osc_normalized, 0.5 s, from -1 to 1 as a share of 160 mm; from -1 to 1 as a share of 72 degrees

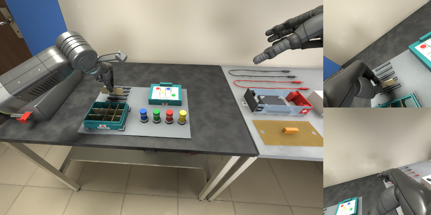R 498 -227 312, 50 55 -67, 81 -58 13, 96, tips 15 -12 123, 21 106 124, 4 106 125, -13 107 122, -28 104 102. L 637 204 88, 0 0 -100, -100 -7 0, 0, tips 15 -39 125, 17 -51 125, 6 -44 65, -10 -41 58, -21 -40 53. Camera 184 0 437, 70 0 -71, 0 -100 0

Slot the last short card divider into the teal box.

[0.000, 0.000, 0.000, 0.000, 0.000, 0.000, -1.00, 0.000, 0.000, 0.000, 0.000, 0.000, 0.000, 0.000, 0.000, 0.000, 0.000, 0.000, 0.000, 0.000, 0.000, 0.000, -0.097, 0.036, 0.002, -0.008, -0.016, -0.217, 1.00, 0.006, -0.004, -0.005, 0.000, 0.000, 0.000, 0.000, -0.006, -0.005, -0.006, -0.005, -0.002, -0.001, -0.003, -0.008]
